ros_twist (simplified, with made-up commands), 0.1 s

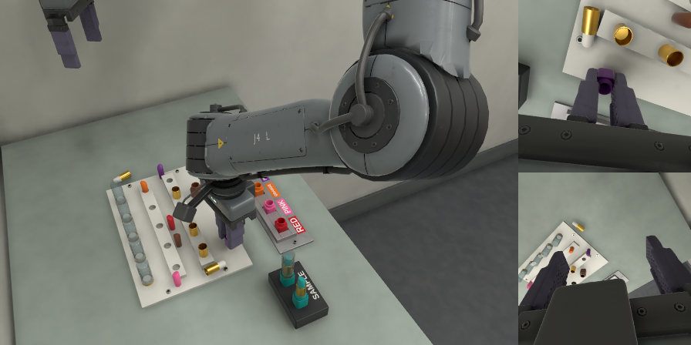R 534 22 264, 0 0 -100, 0 -100 0, 94. L 224 264 39, 0 1 -100, 68 -73 -1, 19. Base. Camera 108 760 668, 9 -72 -69, -99 -11 -1

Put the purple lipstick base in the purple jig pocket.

right_twist: {linear: {x: 0.000, y: 0.000, z: 0.000}, angular: {x: 0.00, y: 0.00, z: 0.00}}
right_gripper: {position: 0.094}
left_twist: {linear: {x: -0.013, y: -0.218, z: 0.038}, angular: {x: 0.13, y: -0.05, z: -0.23}}
left_gripper: {position: 0.000}
cmd_vel: {linear: {x: 0.000, y: 0.000}, angular: {z: 0.00}}
